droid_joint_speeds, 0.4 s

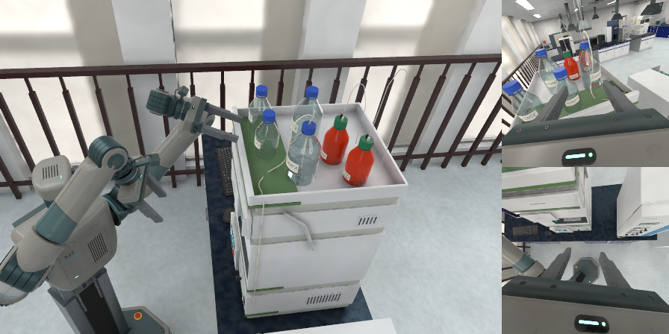R joints 141 0 -69 59 -53 106 -135, 430 129 1760, 14 34 -93, 59 -78 -19, 70. L joints 160 60 -87 111 -109 115 54, 429 481 1827, 82 49 -29, 51 -86 -4, 87. Torso joints 929. Camera 1038 -315 2625, -40 59 -70, 80 60 5

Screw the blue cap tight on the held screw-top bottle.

[0.03, -0.09, 0.03, -0.23, -0.08, 0.02, -0.31, 0.45, 0.17, 0.24, -0.30, 0.03, -0.04, -0.03, -0.03, 0.15, -0.002]
